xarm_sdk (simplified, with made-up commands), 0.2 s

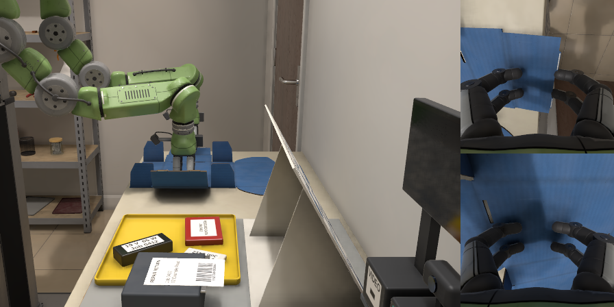R 476 -47 6, 0 19 -98, -1 98 19, 43, tips 18 -29 130, 18 29 130, -18 29 130, -18 -30 131. L 471 239 1, 0 -15 -99, -1 99 -15, 45, tips 18 32 131, 18 -30 131, -18 -30 131, -18 32 131. Base. Camera 573 -1304 456, 2 96 -29, 100 -2 1
right.set_servo_cartesian([475.8, -46.9, 5.9, 169.0, 0.3, -179.6])
right.set_gripper_position(288)
right.move_thumb(18.3, -29.3, 130.5)
right.move_index(18.4, 29.4, 130.3)
right.move_middle(-18.4, 29.4, 130.3)
right.move_ring(-18.4, -29.7, 130.6)
left.set_servo_cartesian([470.7, 239.2, 1.3, -171.1, -0.1, -179.5])
left.set_gripper_position(305)
left.move_thumb(18.3, 31.7, 130.9)
left.move_index(18.4, -29.6, 130.6)
left.move_middle(-18.4, -29.6, 130.6)
left.move_ring(-18.4, 31.7, 130.6)
base.move(0.0, 0.0, 0.0)

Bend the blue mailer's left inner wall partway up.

right.set_servo_cartesian([473.3, -47.2, -2.5, 168.0, -0.1, -179.5])
right.set_gripper_position(327)
right.move_thumb(18.3, -34.9, 134.2)
right.move_index(18.4, 29.7, 130.4)
right.move_middle(-18.4, 29.7, 130.4)
right.move_ring(-18.4, -33.3, 133.3)
left.set_servo_cartesian([471.7, 235.0, 9.2, -169.9, 0.0, -179.5])
left.set_gripper_position(292)
left.move_thumb(18.3, 29.7, 130.5)
left.move_index(18.4, -29.8, 130.6)
left.move_middle(-18.4, -29.8, 130.6)
left.move_ring(-18.4, 29.9, 130.2)
